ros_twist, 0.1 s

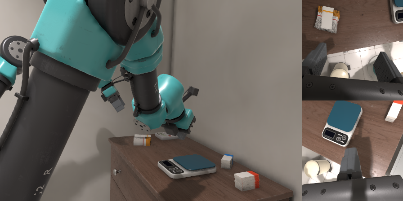R 606 -134 1152, 69 14 -71, 14 -99 -5, 0. L 734 319 1163, 41 -39 -83, -68 -73 0, 94. Camera -21 -565 1353, 73 67 -13, 68 -74 4

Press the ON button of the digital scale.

right_twist: {linear: {x: 0.095, y: 0.112, z: -0.169}, angular: {x: -0.14, y: 0.35, z: -0.14}}
right_gripper: {position: 0.000}
left_twist: {linear: {x: -0.021, y: 0.000, z: 0.009}, angular: {x: 0.00, y: 0.00, z: 0.00}}
left_gripper: {position: 0.094}
